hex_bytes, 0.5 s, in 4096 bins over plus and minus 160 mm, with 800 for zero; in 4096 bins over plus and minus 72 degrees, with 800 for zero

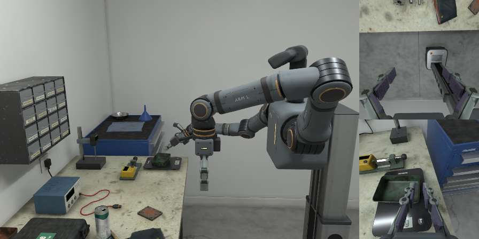R -86 675 1835, -79 61 11, 20 9 97, 19. L 67 428 865, 0 100 0, 7 0 100, 106. Camera 767, 0 26 97, 100 2 0

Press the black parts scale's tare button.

5BE7FD62B83681E750FFF7F58037FC800800800000
